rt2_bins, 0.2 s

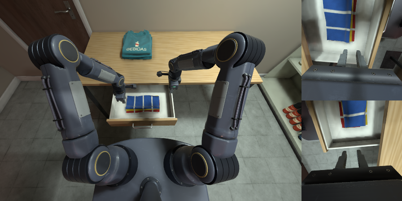R 513 -135 912, 0 0 -100, 100 1 0, 29. L 461 182 862, 1 0 -100, -100 -1 -1, 25. Base. Head 0 60. Camera 41 0 1592, 49 0 -87, 0 -100 0

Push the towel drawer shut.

0 128 128 128 128 128 128 188 107 127 126 128 123 128 209 128 128 128 128 128
